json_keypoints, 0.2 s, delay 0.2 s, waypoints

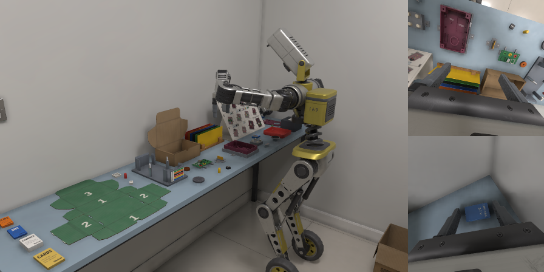R 603 -594 22, 68 -19 -71, -26 -97 0, 72. L 392 244 249, 0 0 -100, 0 100 0, 110. Base. Camera -665 1730 727, 59 -74 -32, -78 -62 0
{"right": {"points": [522.2, -571.9, 107.4, 615.3, -549.7, 21.7, 591.5, -638.5, 22.1]}, "left": {"points": [392.0, 244.4, 368.8, 391.9, 309.3, 248.8, 392.0, 179.3, 248.8]}, "base": [0.0, 0.0, 0.000]}

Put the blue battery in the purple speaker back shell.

{"right": {"points": [521.1, -571.5, 105.3, 614.7, -548.9, 20.2, 590.8, -637.8, 20.0]}, "left": {"points": [391.9, 244.5, 368.8, 391.8, 309.4, 248.8, 391.9, 179.4, 248.9]}, "base": [-0.6, 0.0, 0.000]}
